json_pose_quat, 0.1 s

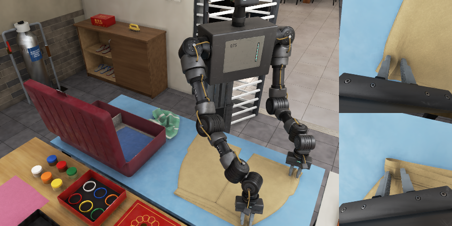R 671 -227 17, 18 -10 -98, -46 -89 0, 24. L 513 146 15, 5 -5 -100, -68 -73 0, 24. Base. Camera 1232 -728 1104, -78 23 -58, 31 95 -3
{"right": {"position": [0.671, -0.227, 0.017], "rotation": [0.024, 0.966, -0.237, 0.102], "gripper": 0.024}, "left": {"position": [0.513, 0.146, 0.015], "rotation": [0.014, 0.931, -0.364, 0.032], "gripper": 0.024}, "base": [0.000, 0.000, 0.000]}

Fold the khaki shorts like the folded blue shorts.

{"right": {"position": [0.669, -0.232, 0.012], "rotation": [0.024, 0.966, -0.237, 0.101], "gripper": 0.019}, "left": {"position": [0.510, 0.144, 0.012], "rotation": [0.014, 0.931, -0.364, 0.033], "gripper": 0.019}}
